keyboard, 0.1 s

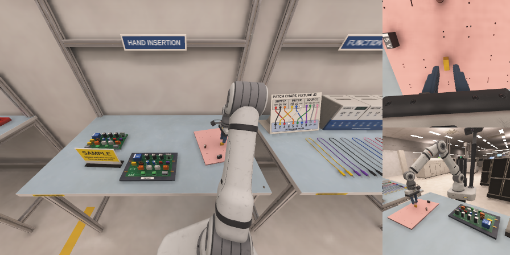R 216 596 635, 0 100 0, -20 0 98, 26. Base. Head -17 38. Camera 658, 0 61 79, 100 0 0

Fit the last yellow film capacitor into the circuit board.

> f7
